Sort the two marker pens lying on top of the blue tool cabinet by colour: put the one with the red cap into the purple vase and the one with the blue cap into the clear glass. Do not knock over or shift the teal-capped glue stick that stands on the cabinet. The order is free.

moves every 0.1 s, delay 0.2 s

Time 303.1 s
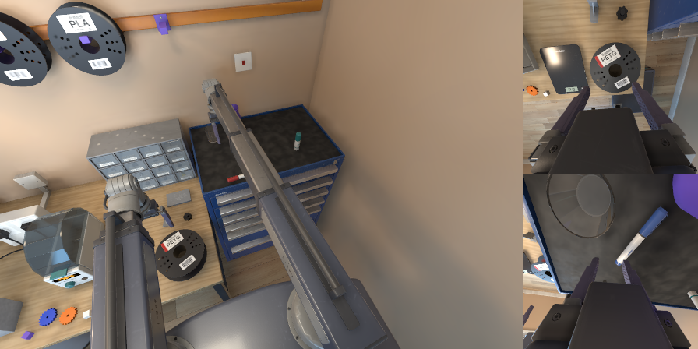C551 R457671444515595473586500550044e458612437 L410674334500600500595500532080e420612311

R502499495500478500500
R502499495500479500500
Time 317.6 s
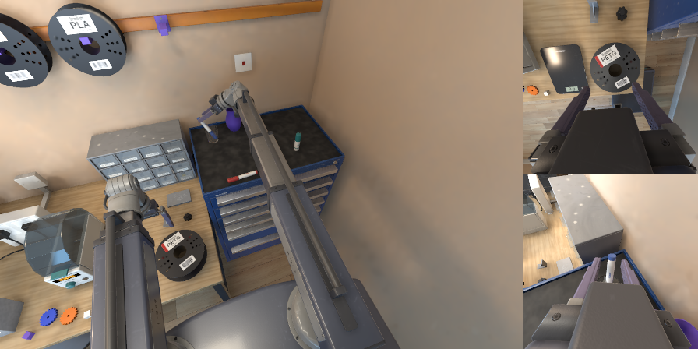C551 R430651464423563515519500598044e485612430 L410674334500600500595500532080e420612311

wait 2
R505500497497504500496
R511502493494508499500
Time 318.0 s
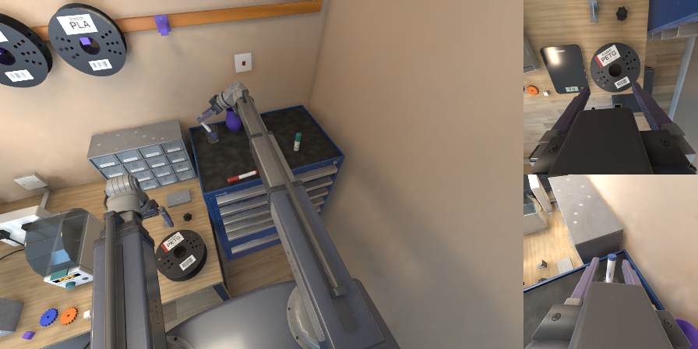C551 R430651464423563515519500598044e485612430 L410674334500600500595500532080e420612311

R517504489491513499500
R520505487489516499500
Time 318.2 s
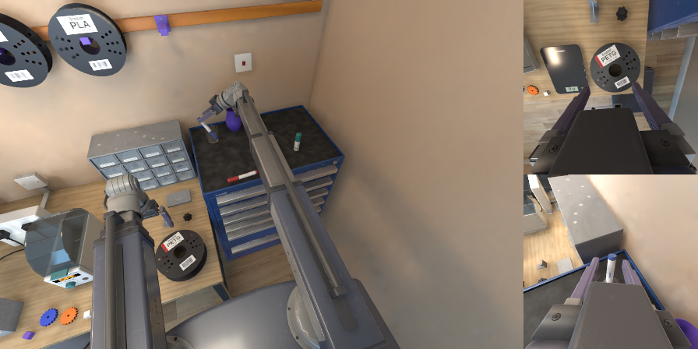C551 R431651463424563515522503597044e486612428 L410674334500600500595500532080e420612311

R520506486488517499500
R520507486488517498500
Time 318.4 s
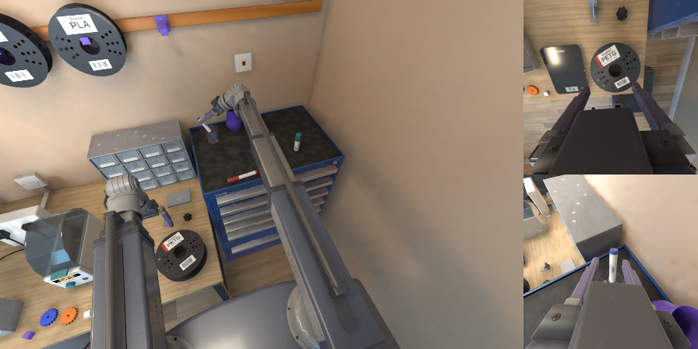C551 R434652461426565518531509595042e488612424 L410674334500600500595500532080e420612311

R520508486487517498500
R520508486487517498500
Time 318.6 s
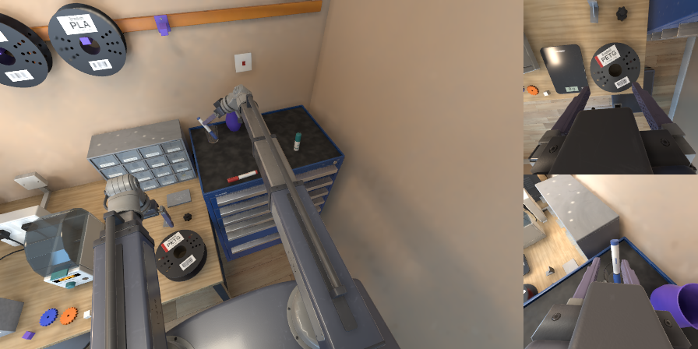C551 R438654458429567521542516589040e490612419 L410674334500600500595500532080e420612311

R519508485488517499500
R519508485488517499500
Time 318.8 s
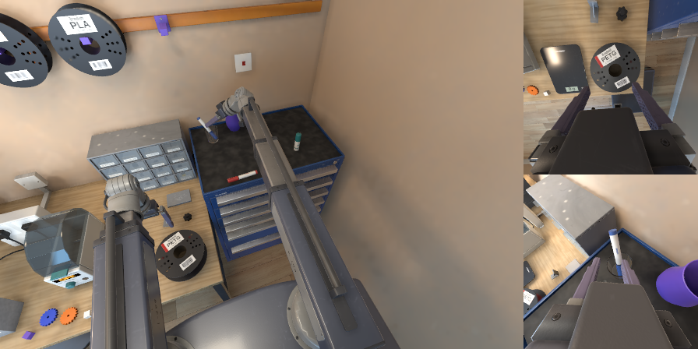C551 R442655455432570524552523582040e492612416 L410674334500600500595500532080e420612311

R519508484488517498500
R519508485488517498500
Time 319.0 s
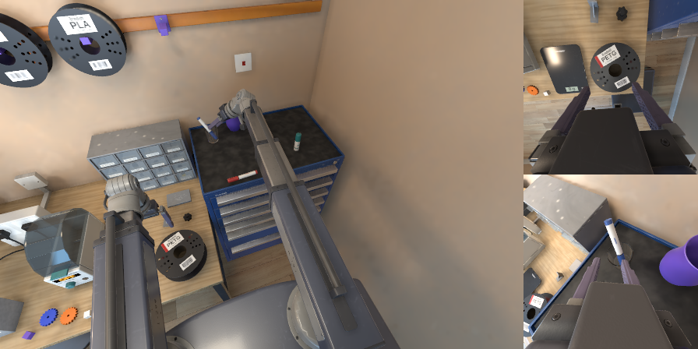C551 R446657452436572526562529573040e493612411 L410674334500600500595500532080e420612311

R518508484488517499500
R518508484487517499500
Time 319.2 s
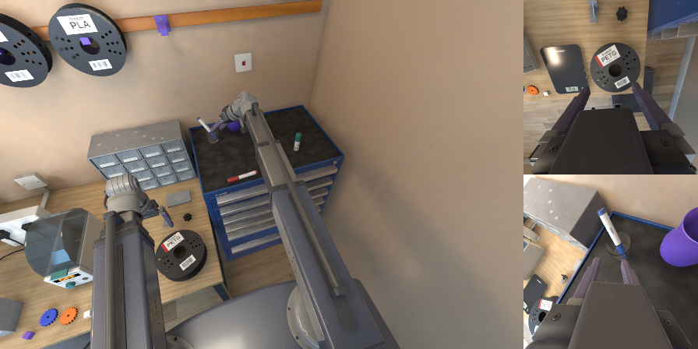C551 R450659449440575527570534563040e494612408 L410674334500600500595500532080e420612311

R518509483487517498500
R518509483487517498500
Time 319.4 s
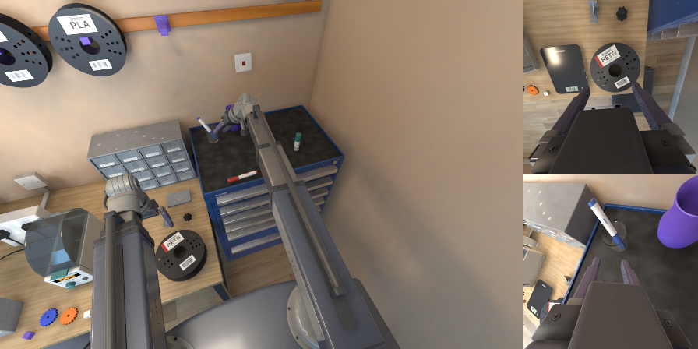C551 R453660446443578527577539551040e496612405 L410674334500600500595500532080e420612311

R518508483488517498500
R518508483488517499500
